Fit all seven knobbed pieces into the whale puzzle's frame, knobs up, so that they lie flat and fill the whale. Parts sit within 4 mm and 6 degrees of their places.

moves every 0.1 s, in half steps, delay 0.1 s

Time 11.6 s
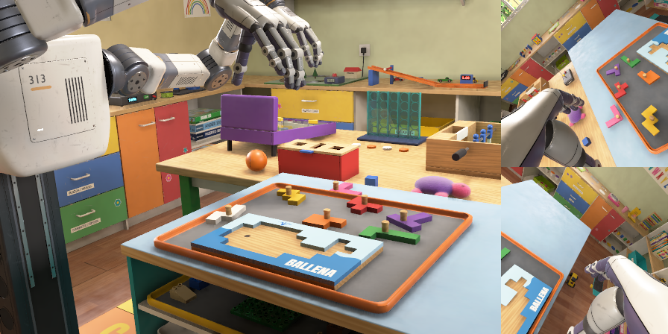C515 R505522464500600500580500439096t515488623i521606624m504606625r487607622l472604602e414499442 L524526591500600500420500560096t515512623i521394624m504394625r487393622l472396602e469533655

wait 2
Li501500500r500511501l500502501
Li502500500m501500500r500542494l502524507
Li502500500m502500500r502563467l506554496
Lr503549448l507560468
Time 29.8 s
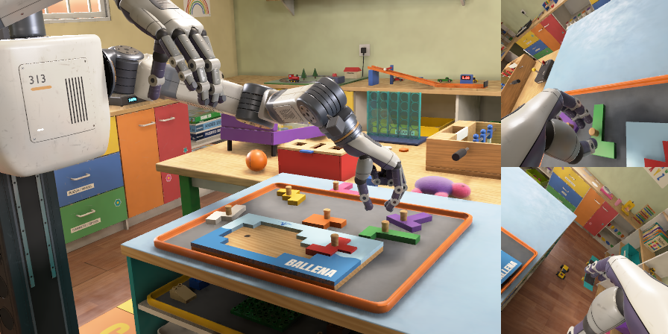C515 R476522434500600500580500439096t515488623i521606624m504606625r487607622l472604602e384504419 L557587495500600500400500509022t515472625i524435626m507435626r490460566l478461560e502550575

L510524507
L503520502
hold
hold
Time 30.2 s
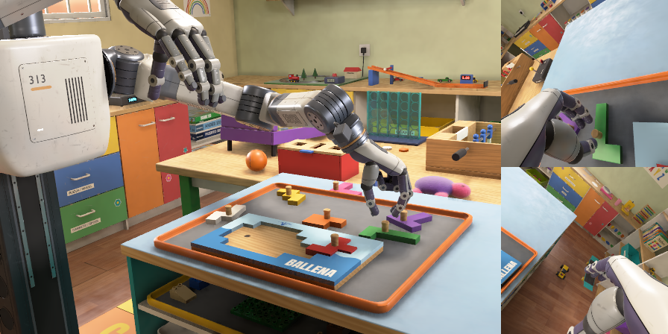C515 R476522434500600500580500439096t515488623i521606624m504606625r487607622l472604602e384504419 L559591497499600500400499510022t515472625i524435626m507435626r490460566l478461560e502552576

hold
hold
L501512498
L501522498t500498500i500502500m500501500
L500530500t500493498i500504499m500503499r500500499l501500499
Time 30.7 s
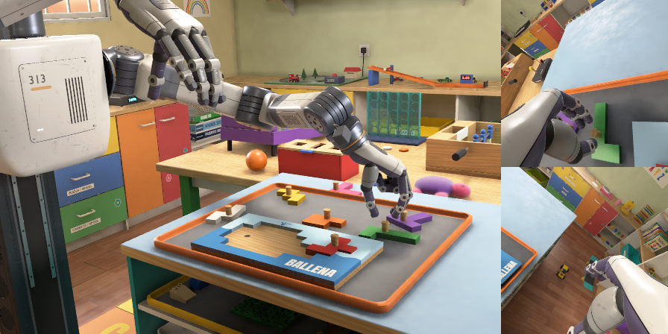C515 R476522434500600500580500439096t515488623i521606624m504606625r487607622l472604602e384504419 L559593497500600500400500510022t515471625i524435626m507435626r490460566l478461560e502552576

L500528500t500494500i500506500m500505500r499500500l501500500
L500522500t500495500i500505500m500505500r500500501
L500514500i500505500m500505500r500500501
Lt500495500i500506500m500505500
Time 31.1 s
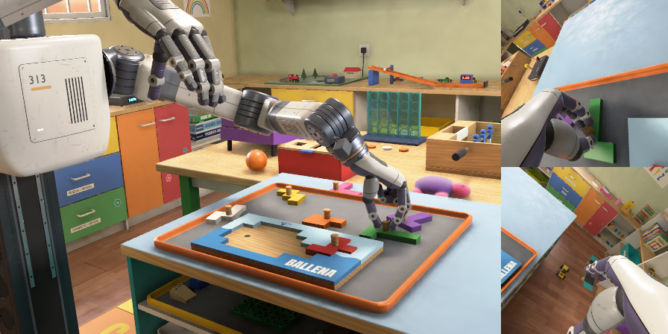C515 R476522434500600500580500439096t515488623i521606624m504606625r487607622l472604602e384504419 L559598497500600500400500510009t515465625i524441626m507440625r490460566l479461559e501554576

Lt500495500i500506500m500505500
Lt500498499i499502499m500501499
Lt501494497i499503498m499502498r500500498l500500498
Lt501493497r500500497
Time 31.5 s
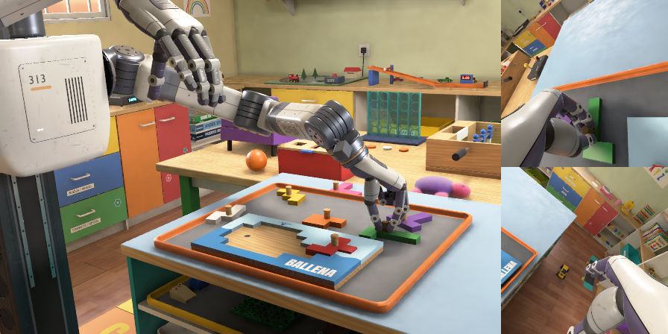C515 R476522434500600500580500439096t515488623i521606624m504606625r487607622l472604602e384504419 L559598497500600500400500510006t515464625i524444626m507443626r490460566l479461560e501554576

Lm500502499r500500497l500500497
Li499503499r500500497
L500494500r500500497l501500498
L500482500r500500497l501499498
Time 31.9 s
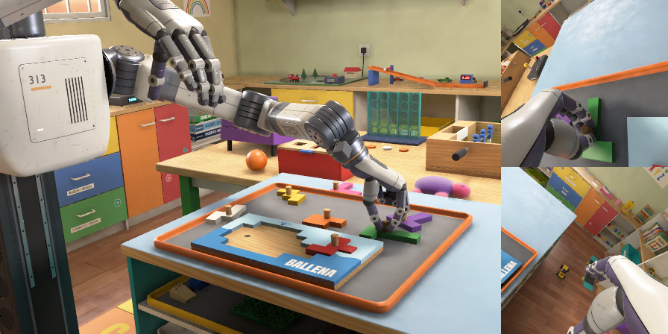C515 R476522434500600500580500439096t515488623i521606624m504606625r487607622l472604602e384504419 L559598497500600500400500510005t515463624i524443625m506443625r490460562l479460556e501554576

L498462499500502500500
L497444498500506500500r500499498l500499498e510472507
L490442497500516500500
L482452494500530500500
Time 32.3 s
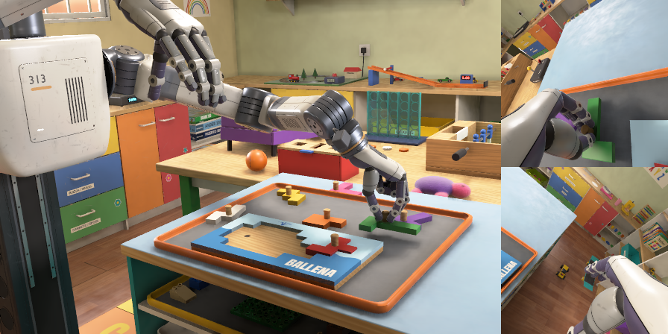C515 R476522434500600500580500439096t515488623i521606624m504606625r487607622l472604602e384504419 L559590497500600500401500513005t515463624i524443626m506443625r490460559l479459554e502550577

L470468491500546500500r499499499l500500499
L459482488500564500500
L452494485500574500500
L450496484499578502500
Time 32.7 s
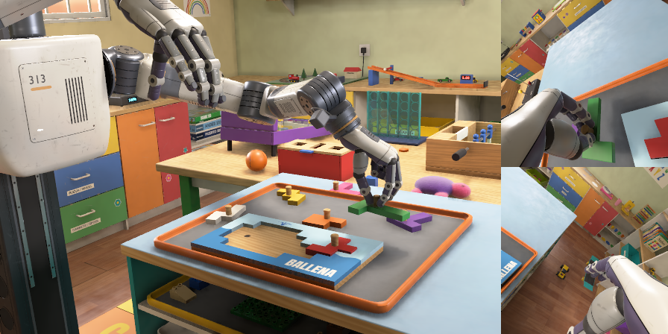C515 R476522434500600500580500439096t515488623i521606624m504606625r487607622l472604602e384504419 L552584495500600501412500547005t515463624i524443626m506443625r490459558l478459553e503549585

L450498484499580502500
L450500484499580502500e499498522
L449502485499580502500e501496513
L452500485499578502500
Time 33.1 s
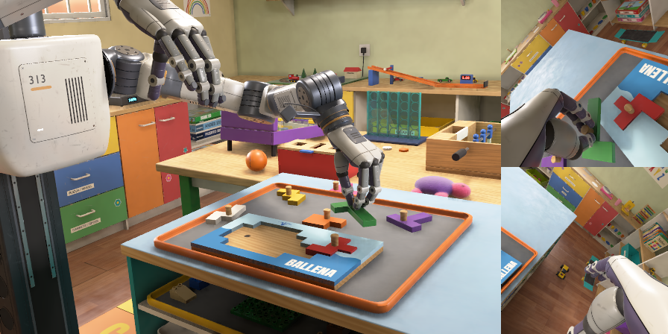C515 R476522434500600500580500439096t515488623i521606624m504606625r487607622l472604602e384504419 L542584491500600501450500586005t515463624i524443626m506443625r490459558l478459553e503549589

L450500484499578502500
L448498483499578502500
L450500484499580502500
L450500484500580500500
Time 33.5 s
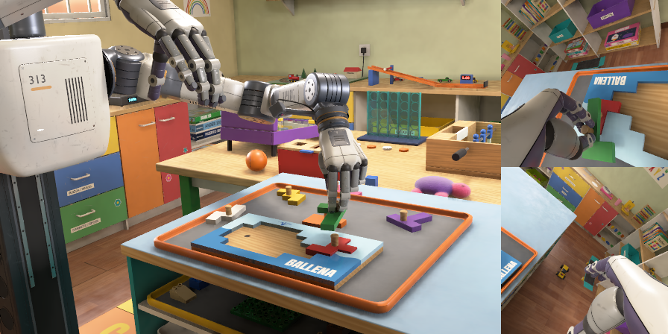C515 R476522434500600500580500439096t515488623i521606624m504606625r487607622l472604602e384504419 L533584489500600501495499600005t515463624i524443626m506443625r490459558l478459553e503550587

L450500484500580500500
L450500484500578500500
L450500484499578502500
L450500484500578500500
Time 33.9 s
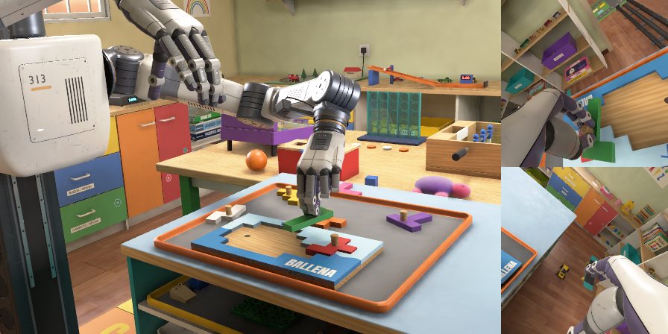C515 R476522434500600500580500439096t515488623i521606624m504606625r487607622l472604602e384504419 L521584485500600500554500584005t515463624i524443626m506443625r490459558l478459553e502550573

L450500484500578500500e491480430
L450500484500580500500
L450498484500580500500
L449500485500578500500
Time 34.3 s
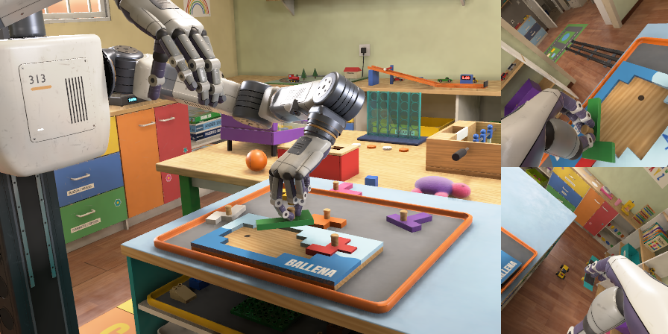C515 R476522434500600500580500439096t515488623i521606624m504606625r487607622l472604602e384504419 L511584482500600499591500543005t515463624i524443626m506443625r490459558l478459553e500546559

L453502486502572501500
L462502488503560500500
L470508491501546498500e487480456
L480518493500532500500t500495498i499504498e491484479
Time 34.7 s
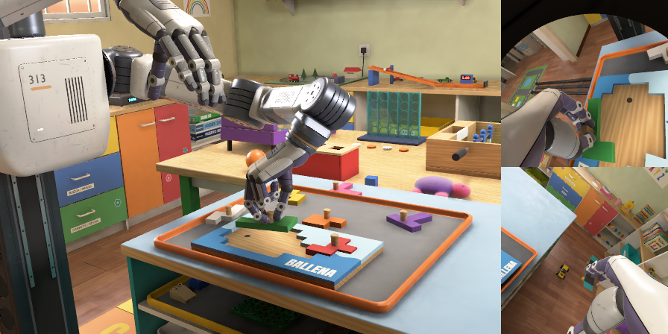C515 R476522434500600500580500439096t515488623i521606624m504606625r487607622l472604602e384504419 L502584479500600500600500496005t515463624i524443626m506443625r490459558l478459553e495543547

L490528497500518500500e495494487
L494534498500508500500e497498493
L498528499e500498500
L500516500
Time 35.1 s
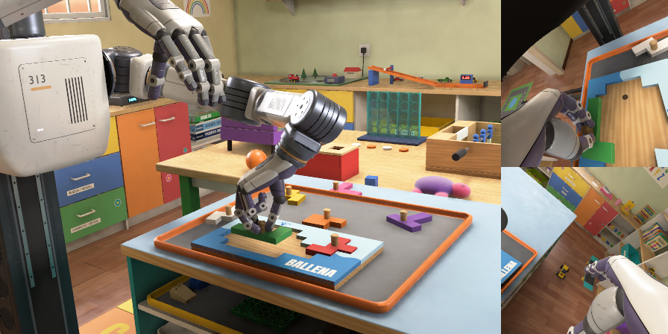C515 R476522434500600500580500439096t515488623i521606624m504606625r487607622l472604602e384504419 L500590479500600500599500484005t515464624i524444625m506443625r490459558l478459553e495542545

L502504501500500500500
hold
hold
L498502499500498500500
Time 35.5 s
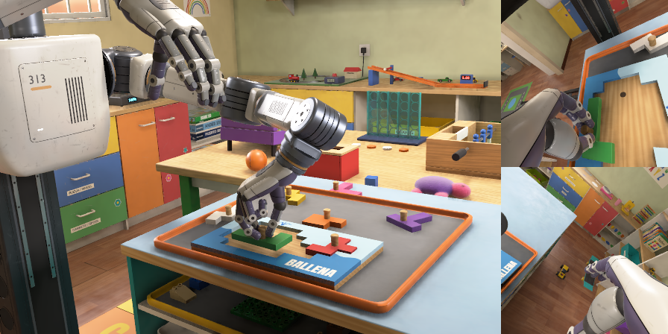C515 R476522434500600500580500439096t515488623i521606624m504606625r487607622l472604602e384504419 L500591479500600500599500484005t515464624i524444625m506443625r490459558l478459553e495542545

L498506499500496500500
L498510499
L500512500
L500514500
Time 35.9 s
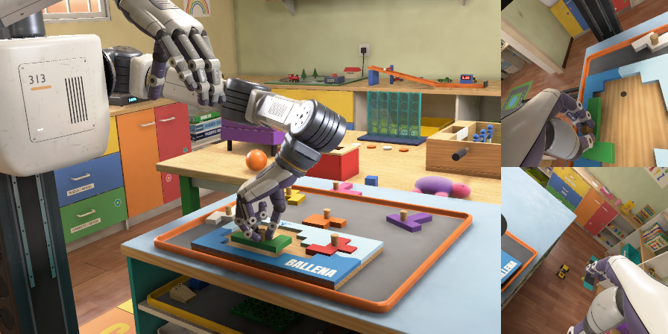C515 R476522434500600500580500439096t515488623i521606624m504606625r487607622l472604602e384504419 L500593479500600500599500486005t515464624i524444625m506443625r490459558l478459553e495543545

L500516500
hold
L500504500
hold
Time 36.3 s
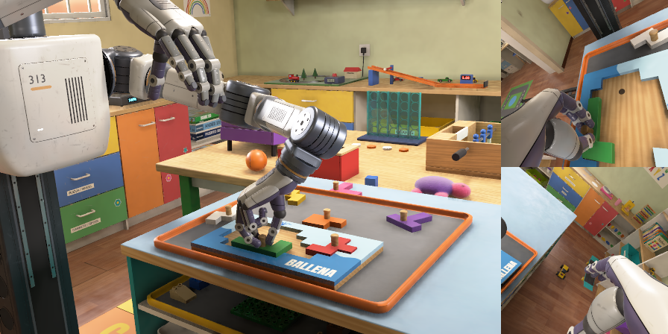C515 R476522434500600500580500439096t515488623i521606624m504606625r487607622l472604602e384504419 L500595479500600500599500486005t515464624i524444625m506443625r490459558l478459553e494544545

hold
L500502497
L499506494500498500500t501496499i499502499
L498506496t500499500i500501500m500501500
L498504499t500501500i500499500m500499500
Lt500503500i500497500m500497500
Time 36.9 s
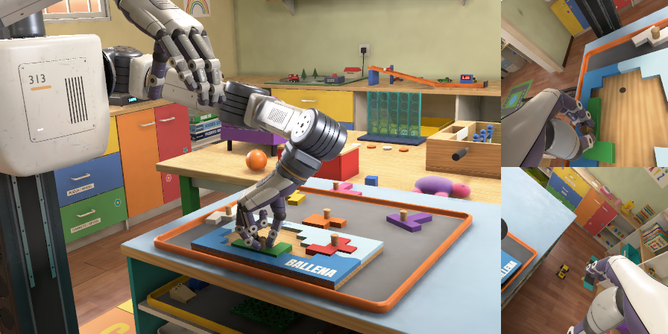C515 R476522434500600500580500439096t515488623i521606624m504606625r487607622l472604602e384504419 L500596478500600500599500487006t515464624i524443625m506443625r490459558l478459553e494544544

Lt500505500i500495500m500494500
Lt500506500i500493500m500493500r500501503l500501502
Lr500501504l500501504
Lr500500504
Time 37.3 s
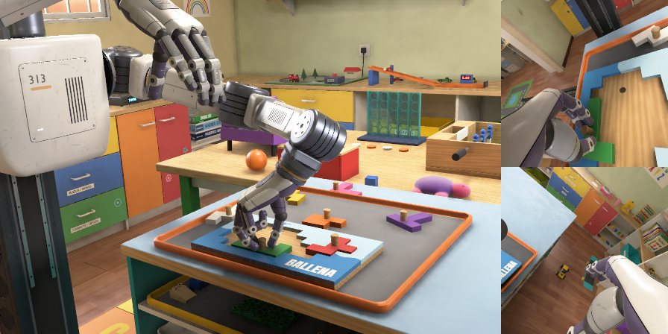C515 R476522434500600500580500439096t515488623i521606624m504606625r487607622l472604602e384504419 L500596478500600500599500487019t515470624i524437625m506436625r490459560l478460554e494544545

L500494500r500499504l500500503
L500482500r500500502
L499470502r500500502l501500502
L498466506500498500500
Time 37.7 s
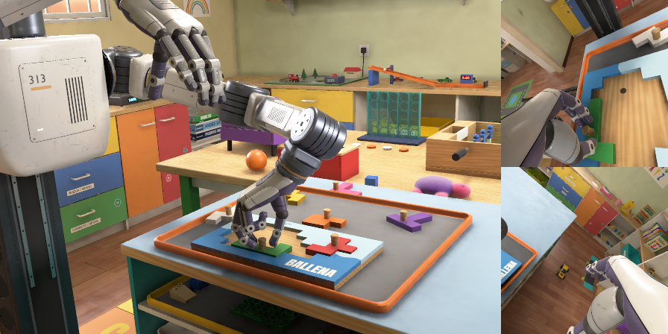C515 R476522434500600500580500439096t515488623i521606624m504606625r487607622l472604602e384504419 L500594478500600500599500487021t515471624i524435625m506435625r490459564l478460558e494543545

L494468518500496500500r500500502
L489472536500492500500l500501501
L482480559500486500500e534508586
L476490579499482502500e536512612
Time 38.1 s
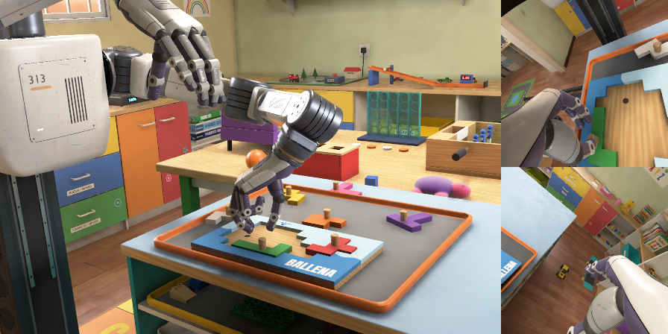C515 R476522434500600500580500439096t515488623i521606624m504606625r487607622l472604602e384504419 L499588482501600500599499490022t515471624i524435625m506435625r490459566l478460559e497543551

L470496594500480503500e529520621
L467498597500478503500l501500500e519518624
L469500598502478501500e510516623
L470500597502478501500e501510622
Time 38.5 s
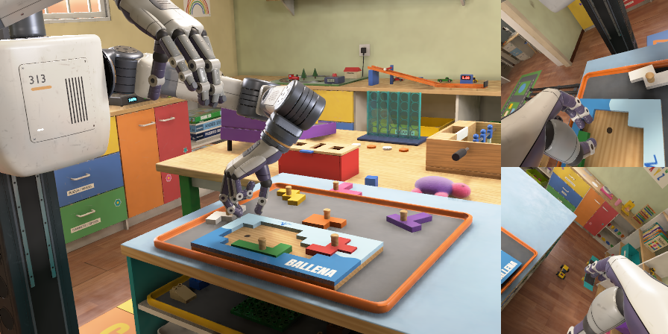C515 R476522434500600500580500439096t515488623i521606624m504606625r487607622l472604602e384504419 L492586501500600500600500505022t515471624i524435625m506435625r490459566l479461560e504547580

L468502595500478503500e494506619
L468500595499478502500e487496621
L471502588500480500500
L476502574502482501500
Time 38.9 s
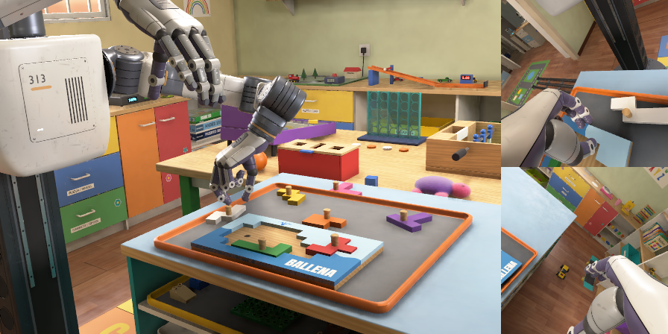C515 R476522434500600500580500439096t515488623i521606624m504606625r487607622l472604602e384504419 L487587518500600500598500519022t515471624i524435625m506435625r490459566l479461560e503547599

L483506554500488503500
L488512538500492503500
L492520521500496500500
L497524510500498500500
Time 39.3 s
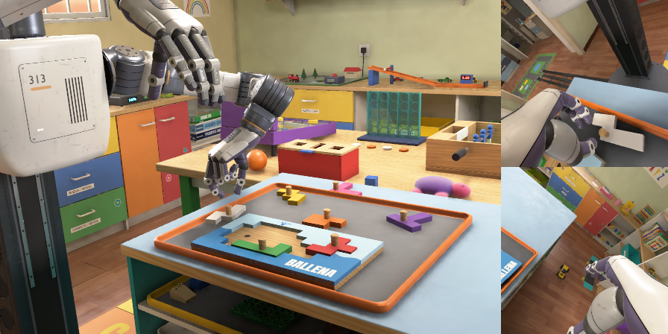C515 R476522434500600500580500439096t515488623i521606624m504606625r487607622l472604602e384504419 L483588531500600500596500528022t515471624i524435625m506435625r490459566l479461560e499545614

L499522504
hold
hold
hold
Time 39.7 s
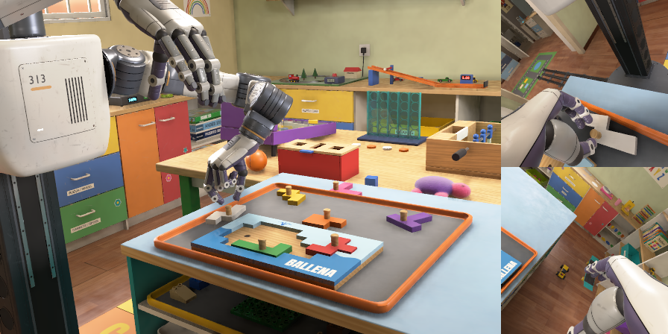C515 R476522434500600500580500439096t515488623i521606624m504606625r487607622l472604602e384504419 L482592532500600500596500529022t515471624i524435625m506435625r490459566l479461560e498546616

L500510500
L500520500
L500528500t501496500i499501500m500502500r500500499l500500499
L500528500t500497500i500504500m500504500r500501500l500500499
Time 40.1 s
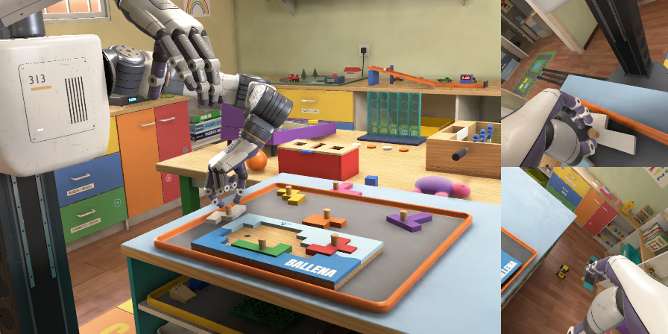C515 R476522434500600500580500439096t515488623i521606624m504606625r487607622l472604602e384504419 L482594532500600500596500529021t515471624i524435625m506435625r490459566l479461560e498547616

L500522500t500497500m500504500l500500501
L500514500t500497500i500504500m500504500l500500501
Li500504500m500504500
Lt500497500i500504500m500504500
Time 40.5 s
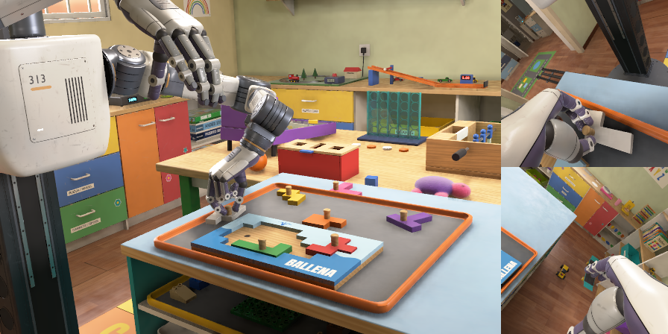C515 R476522434500600500580500439096t515488623i521606624m504606625r487607622l472604602e384504419 L482598532500600500596500529012t515467624i524439625m506440625r490460566l478461560e497549616

Lt500497500i500504500m500505500
Lt500497500i500504500m500505500
Lt500502500i499500500m500502500
Lt500497499i499501499m500501499r500499499l501500499
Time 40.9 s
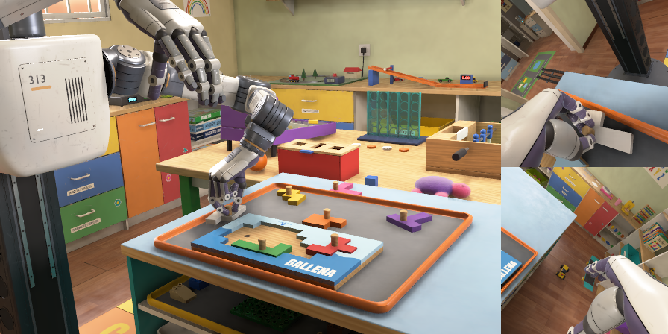C515 R476522434500600500580500439096t515488623i521606624m504606625r487607622l472604602e384504419 L482598532500600500596500529007t515466624i524443626m506444626r490460566l478461560e497549616

Lt501493498i499502499r500500497l501500497
L502494501t500495499i500501500
L500482500i500502499r500500497l500500497
L500464500500498500500i500503499m500502499r500499497
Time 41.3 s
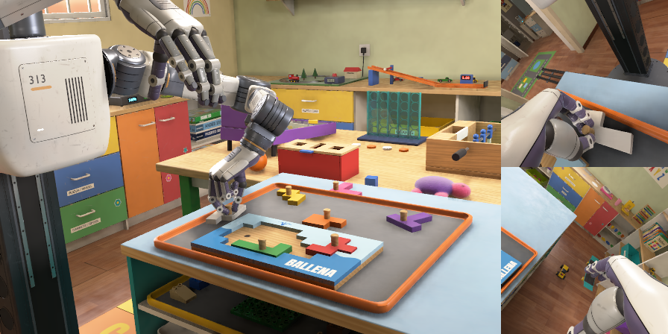C515 R476522434500600500580500439096t515488623i521606624m504606625r487607622l472604602e384504419 L483597532500600500596500529006t515465624i524442625m506444625r490460563l479461557e497548616

L500446497500494500500l500499498
L502442497500484500500r500499498
L503450492500470500500e500476514
L505468486500454500500t501496499r500499499e495476524
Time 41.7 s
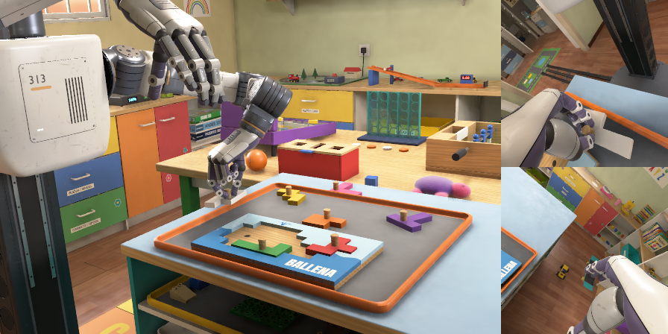C515 R476522434500600500580500439096t515488623i521606624m504606625r487607622l472604602e384504419 L483586531500600500592500540006t515465624i524443625m507444625r490459561l479460555e498544618

L507482483500438500500l500500499
L507494480500428500500t501495499i499503499
L508498479500422500500m500503499r500500499l500499499
L508500479500422500500
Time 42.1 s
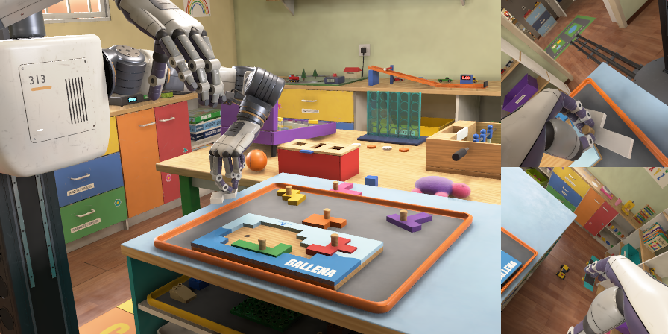C515 R476522434500600500580500439096t515488623i521606624m504606625r487607622l472604602e384504419 L484584527500600501563499577006t515464624i524443625m507444625r490458560l478460554e495541624

L508500479500422500500t501495498r500499498
L508500479498422499500l501500499
L508500479498422499500
L507500480498424499500
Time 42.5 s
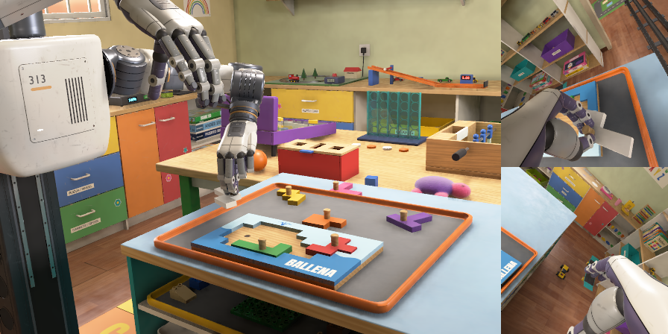C515 R476522434500600500580500439096t515488623i521606624m504606625r487607622l472604602e384504419 L486584524500600500521499598006t515464624i524443625m507445625r490458558l479459553e493540628

L507500480500422500500
L508500479500422500500
L507500476500422500500e521522454
L509500477500422500500e524526439
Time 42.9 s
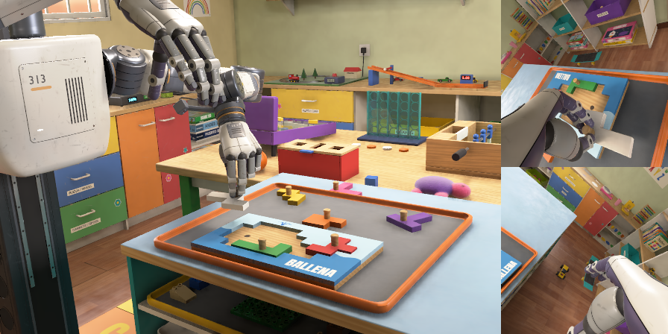C515 R476522434500600500580500439096t515488623i521606624m504606625r487607622l472604602e384504419 L488584519500600500461500592006t515464624i524443625m507445625r490458558l479459553e496543623

L509500477500422500500e525532424
L508500479501422498500e524538411
L506500477501422498500e521536399
L506500477501422498500e517534394
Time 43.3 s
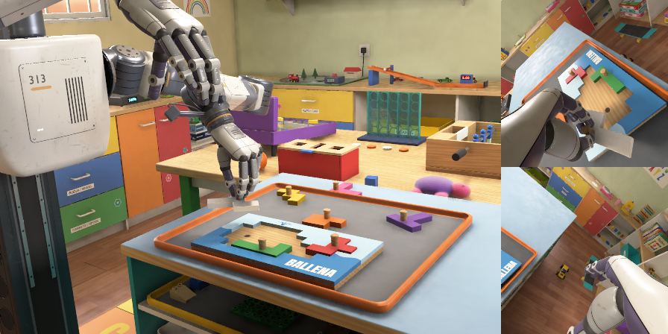C515 R476522434500600500580500439096t515488623i521606624m504606625r487607622l472604602e384504419 L489584515500600500423500564006t515464624i524443625m507445625r490458558l479459553e499548611

L508500479503422500500e515518393
L507502480503428500500e515494400
L504502484503438500500e515472417
L504508488503454500500e513462441
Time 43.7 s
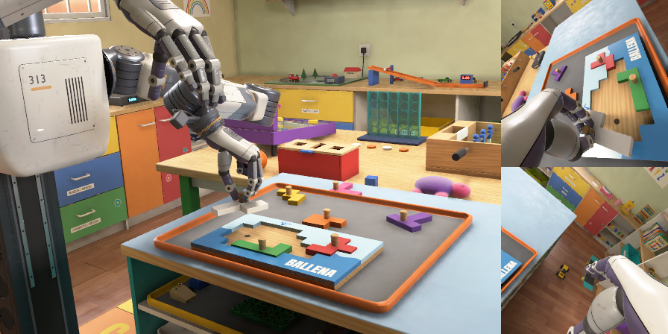C515 R476522434500600500580500439096t515488623i521606624m504606625r487607622l472604602e384504419 L491584511500600499402500517006t515464624i524443625m507445625r490458558l479459553e502551591

L505518493502468501500e508470464
L502528497502480501500e506482482
L501534498500490500500e503486490
L500528500e502488497
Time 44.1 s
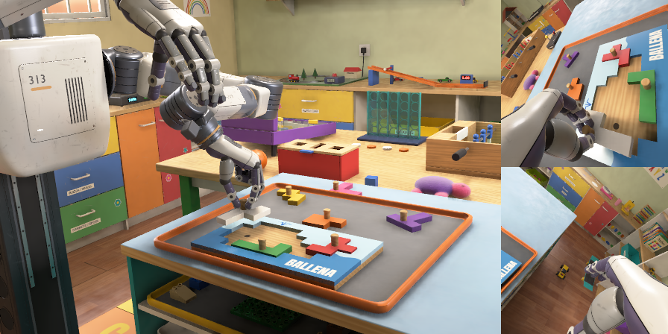C515 R476522434500600500580500439096t515488623i521606624m504606625r487607622l472604602e384504419 L491589509500600500400500496006t515464624i524443625m507445625r490458558l479459553e504545582

L500516500e501492498
hold
hold
hold
L502500501500494500500
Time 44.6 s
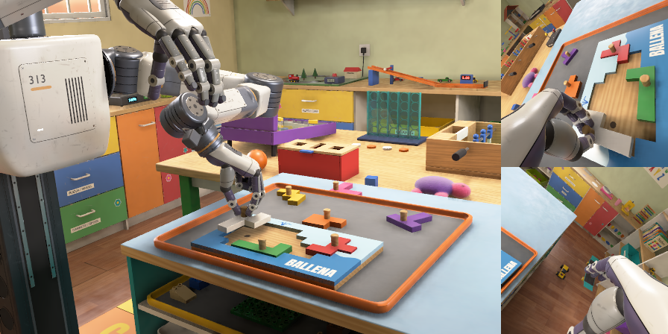C515 R476522434500600500580500439096t515488623i521606624m504606625r487607622l472604602e384504419 L491591509500600500400500496006t515464624i524443625m507445625r490458558l479459553e504544582

L502502501500488500500e501492488
L503504500500490500500
L501504498e503484495
L500508500e502484497
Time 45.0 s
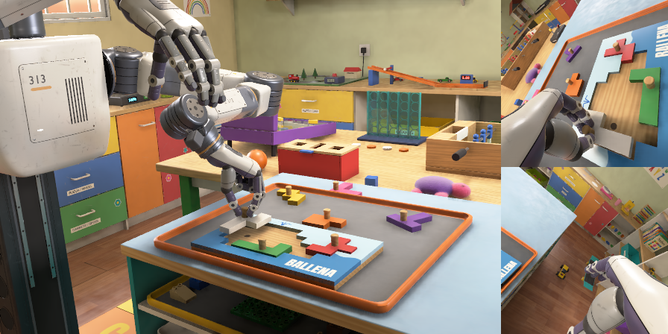C515 R476522434500600500580500439096t515488623i521606624m504606625r487607622l472604602e384504419 L491592509500600500400500491006t515464624i524443625m507445625r490458558l479459553e505542580

L500510500t500495499m499502499e502484497
L500514500e501490496
L500514500e503490500
L500510500
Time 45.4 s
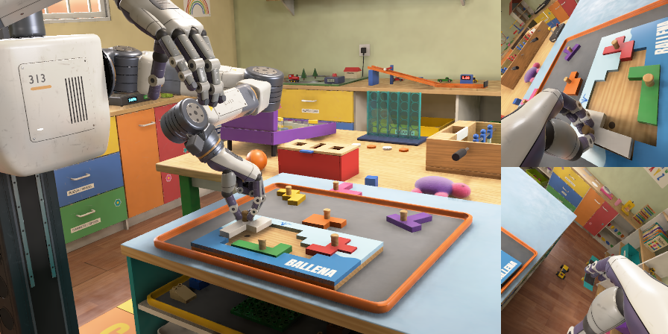C515 R476522434500600500580500439096t515488623i521606624m504606625r487607622l472604602e384504419 L491594509500600500400500491005t515464624i524443625m506445625r490458558l479459553e505540580

hold
hold
L498504503500496500500e501496498
L495506504500494500500t500496499m500501500e500494493
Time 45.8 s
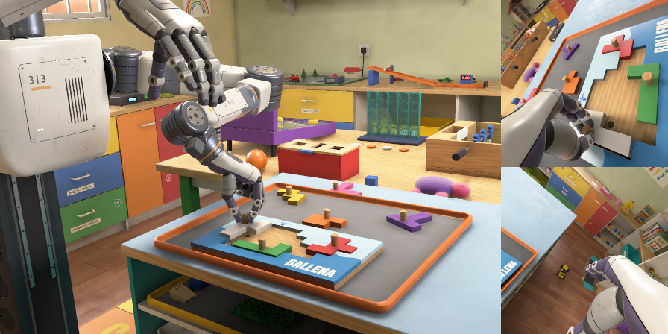C515 R476522434500600500580500439096t515488623i521606624m504606625r487607622l472604602e384504419 L491595509500600500401500490005t515464624i524443625m506445625r490458558l479459553e505539580

L496506502t500499500i500501500e501486491
Lt500501500i500499500m500499500e502484494
Lt500503500i500497500m500497500
L500502500t500505500i500495500m500494500
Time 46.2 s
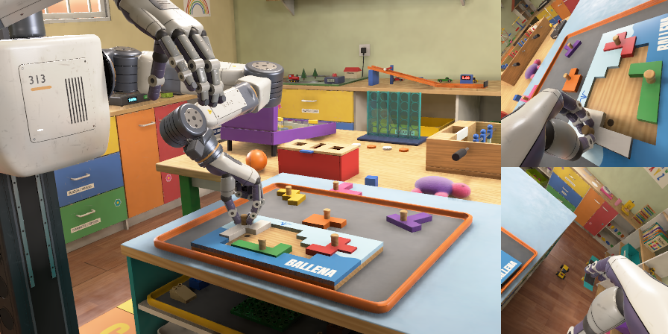C515 R476522434500600500580500439096t515488623i521606624m504606625r487607622l472604602e384504419 L491596510500600500401500488008t515466624i524441625m506444625r490458558l479459553e506537579

Lt500506500i500493500m500491500r500502503l500501502
Lr500501505
Li500496500l500501505
L500494500i500497500r500499503e501490498
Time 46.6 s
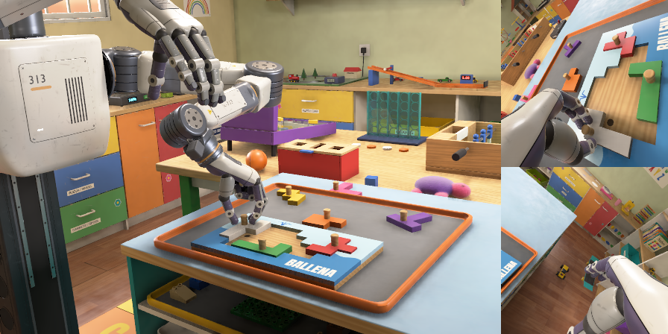C515 R476522434500600500580500439096t515488623i521606624m504606625r487607622l472604602e384504419 L491596510500600500401500488021t515471624i524435625m506435625r490459562l479460556e506537579

L500482500r500500502l500501504e503468495
L503470500i500500501r500500502l500500502e505452496
L507464500i500501500e504444498
L519468504502498501500r500501501e503454507
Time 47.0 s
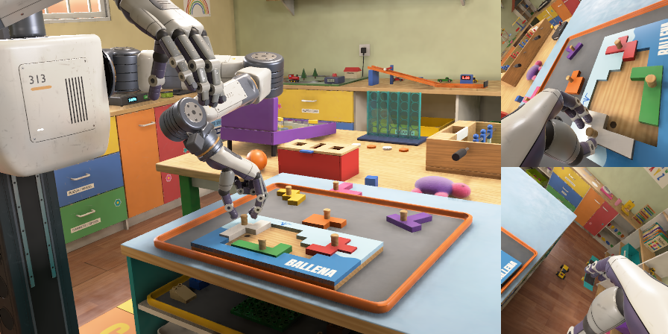C515 R476522434500600500580500439096t515488623i521606624m504606625r487607622l472604602e384504419 L491592510500600500401500488023t515472624i524433626m506435625r490459565l478461559e506532578

L536472508500496500500e502468521
L555480512500496500500r500501501e502482536
L576488515500494500500e501486543
L589494517500492500500
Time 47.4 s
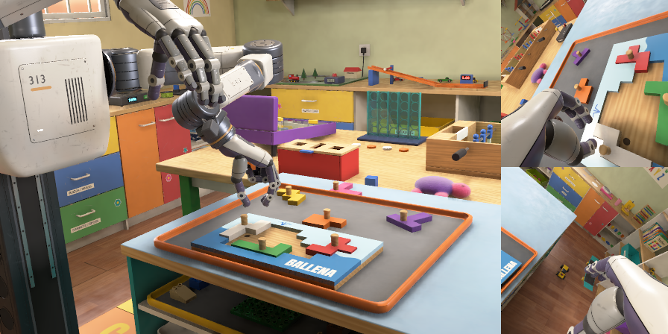C515 R476522434500600500580500439096t515488623i521606624m504606625r487607622l472604602e384504419 L500587511500600500401500486022t515472624i524434625m506435625r490460566l478461559e507525582

L593498518500492500500
L593500518500492500500
L593500518500492500500
L586500517498492499500
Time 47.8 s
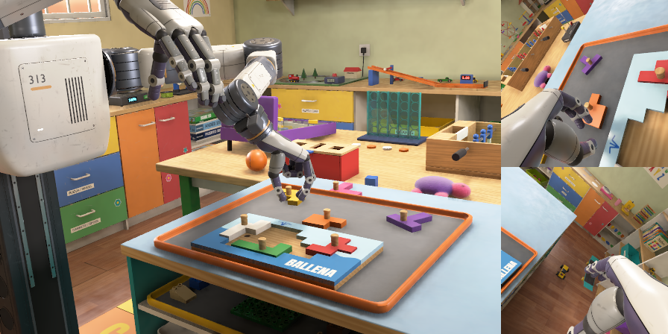C515 R476522434500600500580500439096t515488623i521606624m504606625r487607622l472604602e384504419 L521587515499600500402499479022t515472624i524434625m506435625r490460566l478461559e506524591

L573502515500494497500
L553506511500496497500
L537512507500496500500
L522518504
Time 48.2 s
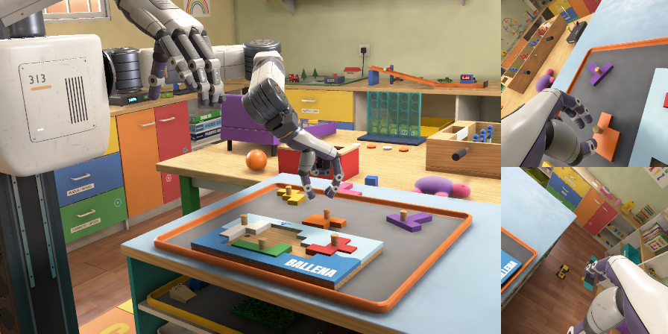C515 R476522434500600500580500439096t515488623i521606624m504606625r487607622l472604602e384504419 L533588518500600500403500476022t515472624i524434625m506435625r490460566l478461559e506525594

L509524501
L503522500
hold
L500502500
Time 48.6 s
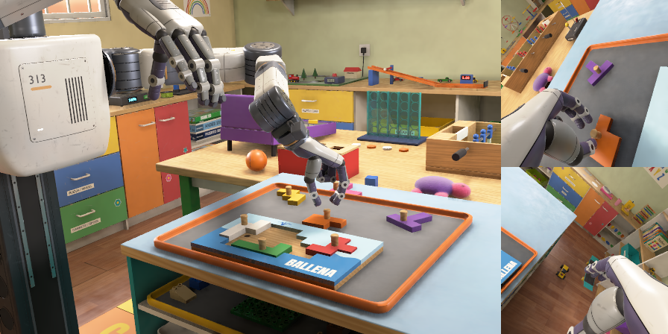C515 R476522434500600500580500439096t515488623i521606624m504606625r487607622l472604602e384504419 L534592518500600500403500475022t515472624i524434625m506435625r490460566l478461559e506526593

hold
hold
L500510500
L499520502t500497500i500503500m500502500
L499528502i500501500m500501500r500500499
